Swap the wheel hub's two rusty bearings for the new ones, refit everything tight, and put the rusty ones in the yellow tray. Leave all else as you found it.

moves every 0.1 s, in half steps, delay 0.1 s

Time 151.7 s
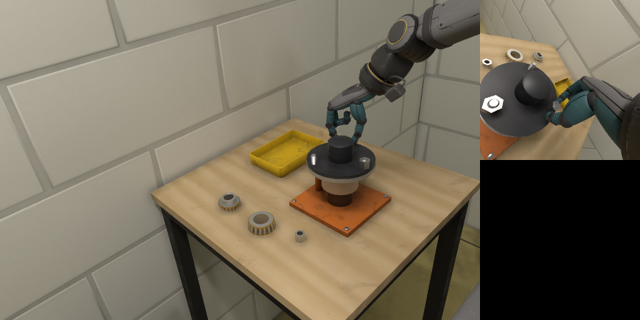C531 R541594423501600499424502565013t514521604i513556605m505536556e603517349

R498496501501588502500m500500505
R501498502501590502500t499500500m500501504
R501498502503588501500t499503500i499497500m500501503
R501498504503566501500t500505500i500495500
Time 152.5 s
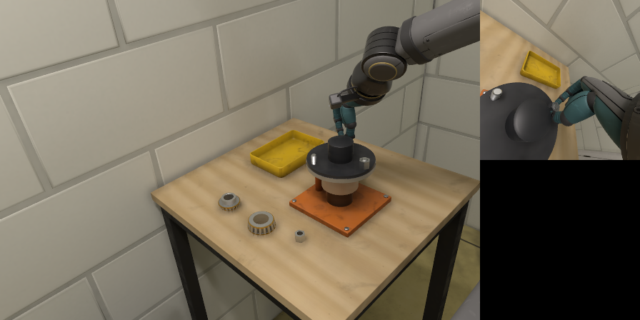C531 R541594423500600500480500598008t513524605i513553606m505537562e602517348

R501500502500440500500t501512496i502488495m500500497
R499500503500420500500t501514496i502486495
R499498503500414500500t501507498i501491497m500500497
R499498503500414500500m500500497
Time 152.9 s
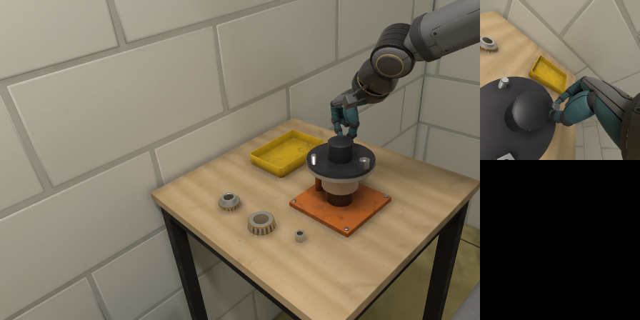C531 R541594423501600499445501584005t513527604i513552605m505537559e604517347

R499498503501412502500t501508498i502489497
R498498504501400502500t500511497i502487496m500500497
R497498502501384502500t500512496i502485495
R495498503501368502500t501513496i503484494m500500498
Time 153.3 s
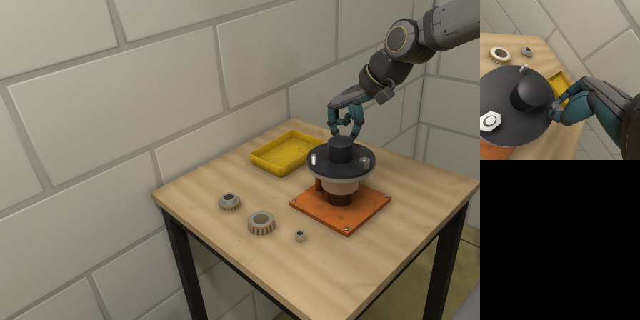C531 R541594423501600499414501550005t514527604i513552605m505537557e601518352

R494498502499360503500m500500498
R495498503499356503500t501514495m500500498
R496498501499354503500m500500498
R497498499499378503500
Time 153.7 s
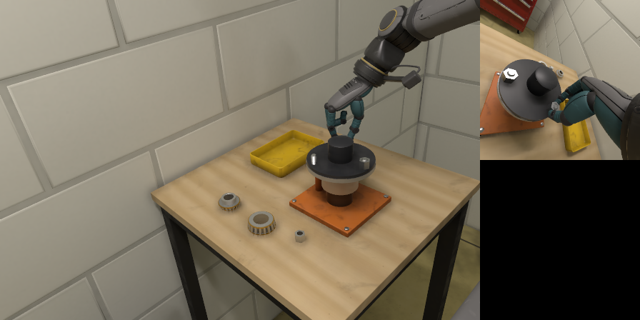C531 R540594424501600500407501464005t514526604i515551605m505537554e592523367

R500498500498424501500
R500498500t500508498i500493498
Rt500499500i500499500m500500501
R500498500500524500500i500501500
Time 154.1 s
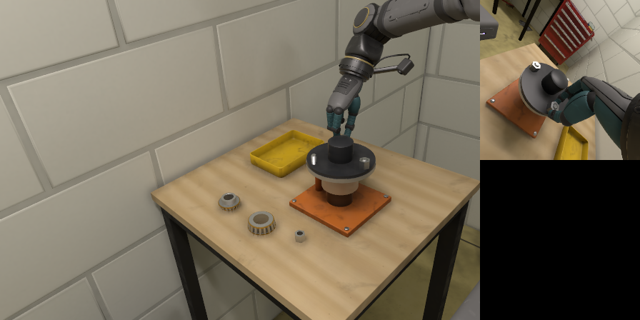C531 R540594423500600500424500436006t514525604i514551605m505537553e589527374

R501498502500570500500t500498500i500501500
R503498501500612500500t500498500i500502500
R506498501500636500500t500497500i500503500
R506500501500640500500
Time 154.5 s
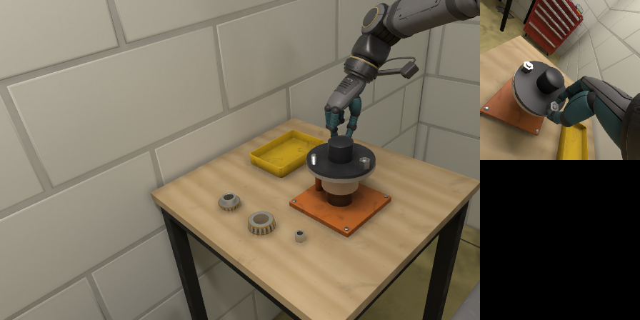C531 R540593424500600500404500471009t514523604i514553605m505537554e595521364

R506500501500638500500t500499500i500503500m500500502
R504500499500628500500i499502500m500499505
R503498501502614499500i499502500m500500505
R500498500502600499500t499500500m500500505
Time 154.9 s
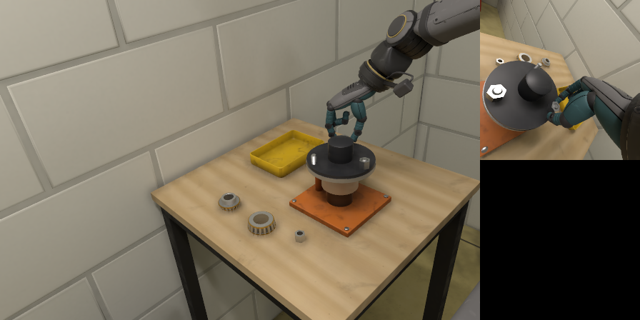C531 R541594423501600499415501553012t514522604i514556605m505536558e602518351

R498498501501590502500i499501500m500500504
R498498501501586502500m500500502
R500498500501590502500m500500502
R501498502503590501500t500502500i500498500
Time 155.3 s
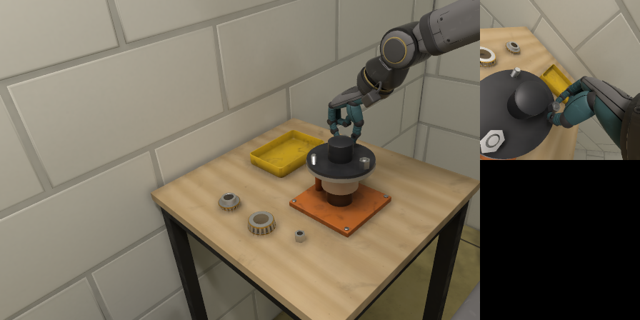C531 R541594423501600499452501588013t513521604i513557605m505536562e604517347

R501496504503570501500t500504500i500495500
Rt500504500
Rt500504500i500495500
Rt500503500i500494500
